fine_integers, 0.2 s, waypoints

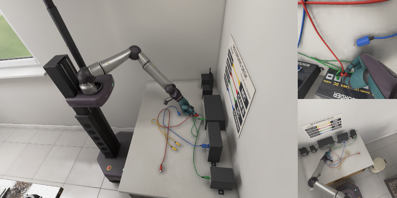R 727 -20 44, 81 -58 -5, -1 7 -100, 1, tips 15 36 124, 16 58 125, 7 45 62, -10 43 56, -22 42 51. Base. Camera 694 -759 911, -24 70 -68, 97 16 -18
72673,-1966,4450,-8149,17058,-15829,63,1550,3587,12430,1623,5784,12533,687,4517,6248,-983,4292,5607,-2185,4185,5057,0,0,0

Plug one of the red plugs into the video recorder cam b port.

72979,-1894,4417,-8153,17045,-15770,0,1699,4697,12099,1786,4735,12162,685,4518,6239,-1000,4273,5597,-2150,4187,5047,3,-5,0
